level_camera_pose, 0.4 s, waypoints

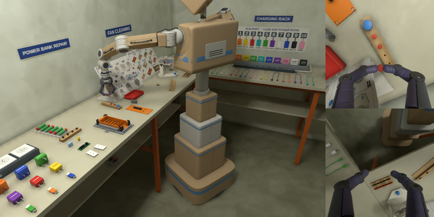R 335 539 2019, 0 100 0, -84 0 -55, 52, tips 0 -35 146, 0 34 147. L -429 659 1533, 0 100 0, -85 0 -53, 10, tips 0 15 129, 0 -11 130. Base. Camera 1587, -2 46 89, 100 4 0
R584635755500600500416500445052t500500500i500500500 L393665633500600500415500447010t500500500i500500500 B500500500

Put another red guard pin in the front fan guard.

L415657660501600500446501416000t500497499i500505498
